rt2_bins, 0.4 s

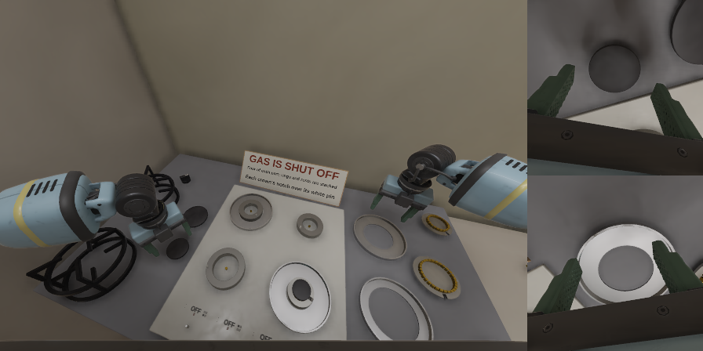R 509 -403 69, 0 1 -100, -54 -84 -1, 79. L 415 265 54, 0 -1 -100, 65 -76 1, 85. Base. Head 0 44. Camera 168 0 553, 73 0 -69, 0 -100 0

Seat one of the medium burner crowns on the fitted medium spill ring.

0 119 36 125 128 128 108 73 128 128 128 128 128 128 58 128 128 128 128 128
